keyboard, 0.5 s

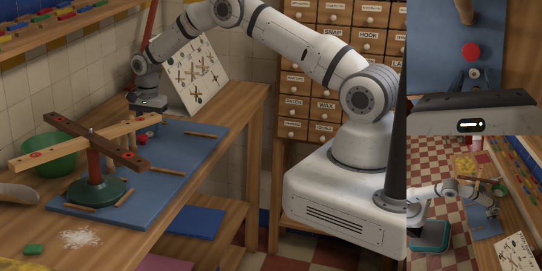R -174 702 1576, 0 100 0, -93 0 36, 48. Base. Camera 1539, 0 41 91, 100 1 0

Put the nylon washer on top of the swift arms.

> x47
